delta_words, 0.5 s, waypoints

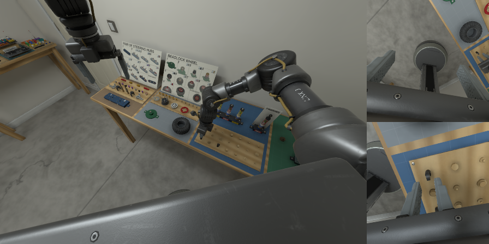R 117 653 376, 0 100 0, 47 0 88, 24. L -264 263 384, 0 100 0, 98 0 20, 110. Base. Camera 723, 0 81 58, 100 0 0

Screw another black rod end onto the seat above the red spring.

R left 2 down 43 away 1 ccw 1 L right 0 B500500500
